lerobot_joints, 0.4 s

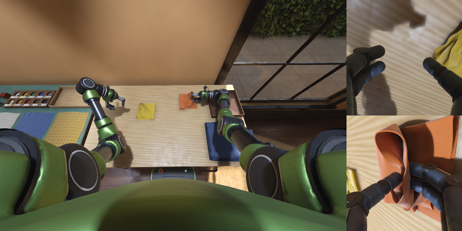R joints 15 34 38 83 -93 62, 671 -160 840, 23 67 -70, 0 -72 -69, 6, tips 0 -11 143, 12 12 145, -12 12 145. L joints 28 21 96 45 -115 102, 539 389 937, 0 0 -100, 34 -94 0, 50, tips 0 34 145, 12 -33 147, -12 -33 147. Torso joints 638. Base. Head 0 62. Camera 99 0 1625, 47 0 -88, 0 -100 0
{"right_j1.pos": 14.7, "right_j2.pos": 34.0, "right_j3.pos": 38.2, "right_j4.pos": 83.4, "right_j5.pos": -92.7, "right_j6.pos": 62.1, "right_grip.pos": 5, "right_thumb_x.pos": 0.0, "right_thumb_y.pos": -11.4, "right_thumb_z.pos": 143.3, "right_index_x.pos": 11.5, "right_index_y.pos": 12.1, "right_index_z.pos": 145.3, "right_middle_x.pos": -11.5, "right_middle_y.pos": 11.8, "right_middle_z.pos": 145.3, "left_j1.pos": 28.5, "left_j2.pos": 20.8, "left_j3.pos": 95.6, "left_j4.pos": 44.8, "left_j5.pos": -115.2, "left_j6.pos": 102.0, "left_grip.pos": 39, "left_thumb_x.pos": 0.0, "left_thumb_y.pos": 33.8, "left_thumb_z.pos": 145.4, "left_index_x.pos": 11.5, "left_index_y.pos": -33.1, "left_index_z.pos": 146.8, "left_middle_x.pos": -11.5, "left_middle_y.pos": -32.7, "left_middle_z.pos": 146.9, "t1.pos": 638.1, "forward.pos": 0.0, "left.pos": 0.0, "turn_left.pos": 0.0, "pan.pos": -0.1, "tilt.pos": 62.0}

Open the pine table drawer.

{"right_j1.pos": 14.5, "right_j2.pos": 33.2, "right_j3.pos": 40.4, "right_j4.pos": 83.6, "right_j5.pos": -92.7, "right_j6.pos": 63.5, "right_grip.pos": 32, "right_thumb_x.pos": 0.0, "right_thumb_y.pos": -29.5, "right_thumb_z.pos": 145.5, "right_index_x.pos": 11.5, "right_index_y.pos": 28.2, "right_index_z.pos": 146.6, "right_middle_x.pos": -11.5, "right_middle_y.pos": 27.8, "right_middle_z.pos": 146.6, "left_j1.pos": 28.5, "left_j2.pos": 20.9, "left_j3.pos": 95.6, "left_j4.pos": 44.8, "left_j5.pos": -115.2, "left_j6.pos": 102.0, "left_grip.pos": 40, "left_thumb_x.pos": 0.0, "left_thumb_y.pos": 34.0, "left_thumb_z.pos": 145.4, "left_index_x.pos": 11.5, "left_index_y.pos": -33.2, "left_index_z.pos": 146.8, "left_middle_x.pos": -11.5, "left_middle_y.pos": -32.8, "left_middle_z.pos": 146.8, "t1.pos": 638.0, "forward.pos": 0.0, "left.pos": 0.1, "turn_left.pos": 0.0, "pan.pos": -0.1, "tilt.pos": 62.0}
